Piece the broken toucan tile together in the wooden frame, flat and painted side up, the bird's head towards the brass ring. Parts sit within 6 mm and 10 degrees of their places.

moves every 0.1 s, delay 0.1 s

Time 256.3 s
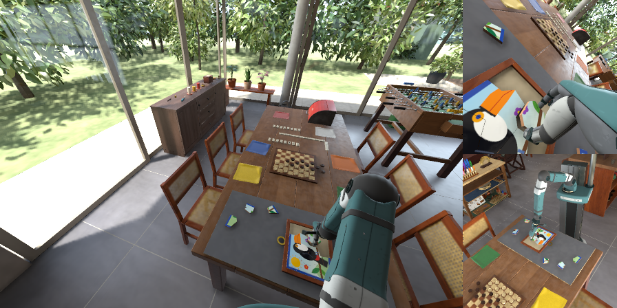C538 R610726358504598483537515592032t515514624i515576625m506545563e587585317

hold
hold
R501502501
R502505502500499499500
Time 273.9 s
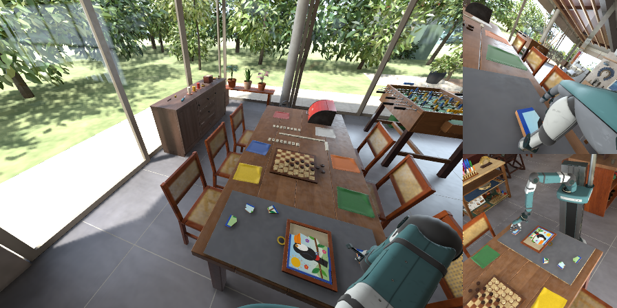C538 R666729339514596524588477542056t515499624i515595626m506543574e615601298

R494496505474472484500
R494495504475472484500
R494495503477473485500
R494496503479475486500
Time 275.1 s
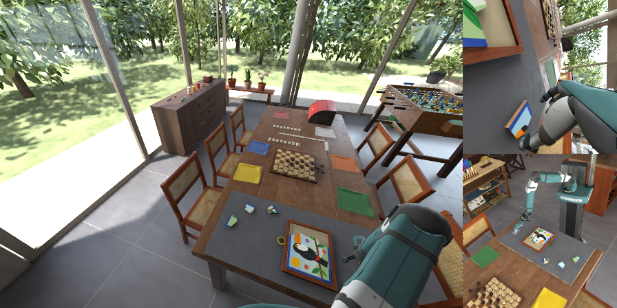C538 R664725341553584486527499596056t515499624i515595626m506543574e610595302

R508520497499498496500
R503516499t500503500i500496500
R500510500i500498500
R500507500t500504500i500497500
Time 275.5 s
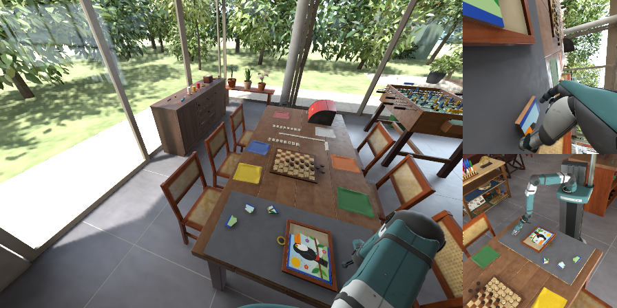C538 R666733340557581486525499597053t515500625i515593626m506543574e612603303

Rt500504500i500497500
Rt500504500
Rt500504500i500497500
Rt500504500i500497500
Rt500499500i500501500
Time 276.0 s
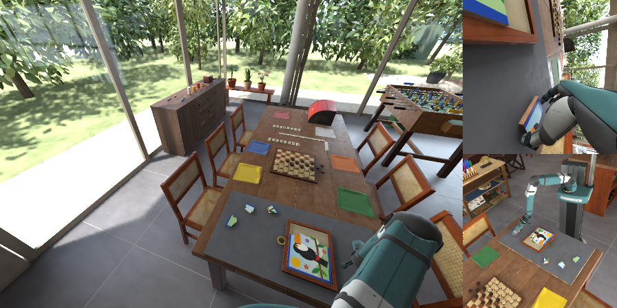C538 R666734340557581486525499597046t515505624i515589626m506543574e613605303

Rt500503500i500498500
Rt500507500i500493500m500500498
R500500500500501501500t500511500i500490500m500500497
R501499500502506507500m500500497
R502498500505511513500t501511500i501489500m500500497
R504498500508518518500m500500497
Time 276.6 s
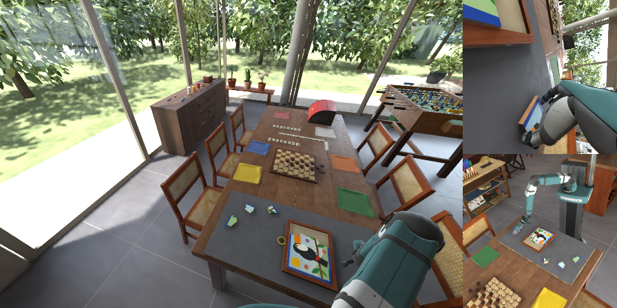C538 R666734340551585485530498595044t515507624i515588626m506543571e613604302

R505498500510523521500m500500497
R505498499512526521500m500500497
R504499498514527519500
R503500498515528516500m500500497
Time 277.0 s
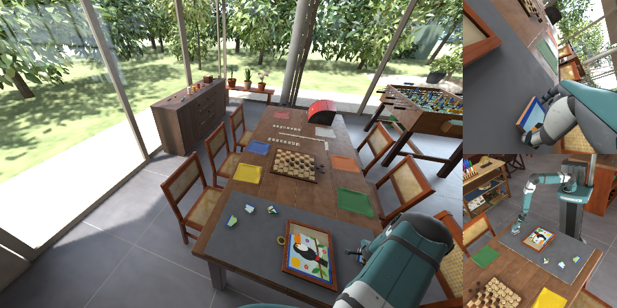C538 R667734339519597488561498579044t515507624i516588626m507543567e614602300

R503499497516528514500
R502500497517528512500
R501500497517527510500i500489500m500501498
R500501497516523508500
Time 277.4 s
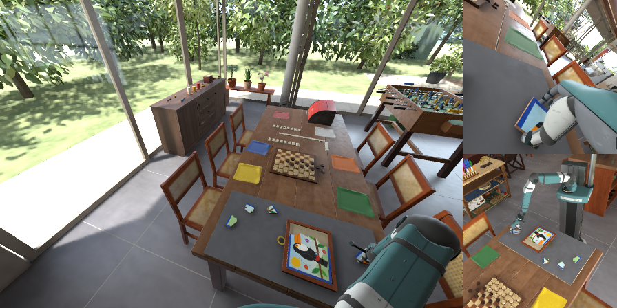C538 R667734339498600508588498548044t515507624i516588626m507543564e615602298

R501499497511516504500
R500491500497495498500
R498480504484476492500
R490473508485477493500
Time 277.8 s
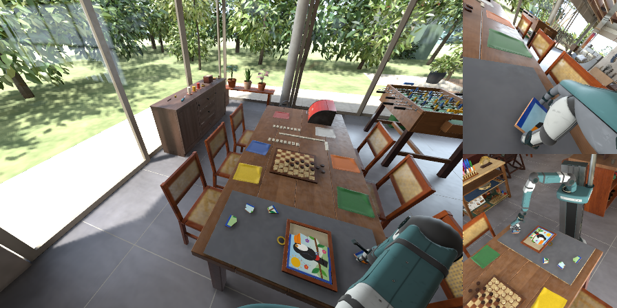C538 R667732339497599514591497541045t515507625i515588625m507544563e615601297

R481473510493487497500
R468483515498491500500
R458493520499490500500
R453499523498489500500
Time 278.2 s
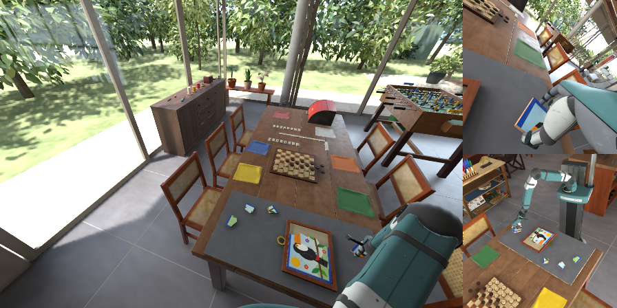C538 R657723344500600503580498560045t515507625i515588625m507544563e610591299

R452500524499488500500
R452500524499488500500
R452499524499488500500
R451500524499488500500
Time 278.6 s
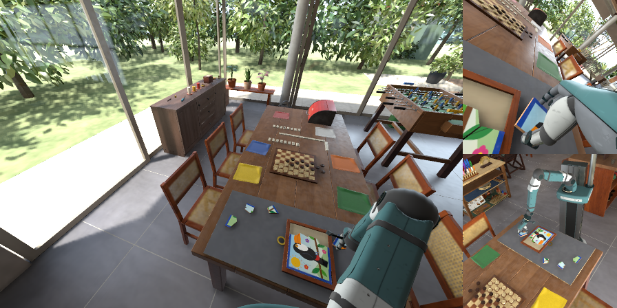C538 R638723353501600501569499573045t515507625i515588625m507544563e601588307

R451500524499487500500
R451500524499487500500
R451500524499487500500
R451500524499487500500
